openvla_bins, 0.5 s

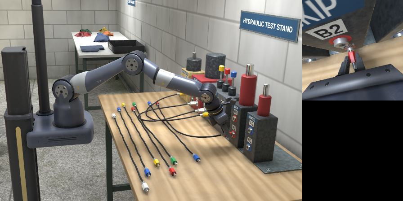R 337 147 1619, 45 80 39, 25 31 -92, 20. Base. Camera 694, 2 -95 -30

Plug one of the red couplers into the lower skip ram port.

124 129 128 128 128 128 0 128 128 128
